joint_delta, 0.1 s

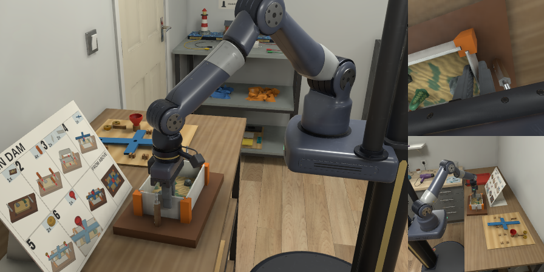R joints -49 61 62 0 58 50, 437 429 915, 0 -1 -100, 3 100 -1, 12. Torso joints 585. Base. Camera 161 1254 1492, 20 -89 -42, -97 -22 1

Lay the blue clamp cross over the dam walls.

R502480501500519498503 B500500500
